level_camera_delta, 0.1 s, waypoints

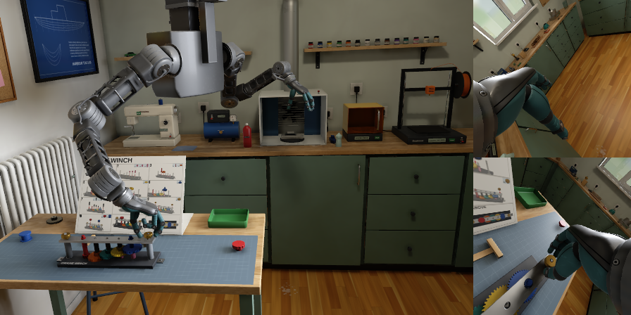R -310 557 1103, 0 100 -1, 96 1 28, 34, tips 14 23 124, 24 72 126, 6 71 125, -10 40 63. L 300 306 1902, 0 100 0, -81 0 58, 96, tips 15 12 123, 21 -106 124, 4 -106 125, -13 -107 122. Base. Camera 660, -1 28 96, 100 5 0

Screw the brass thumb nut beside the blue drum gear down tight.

R501500499501420501501t500500500i500499500m500500500r500501502 L500501500 B500500500
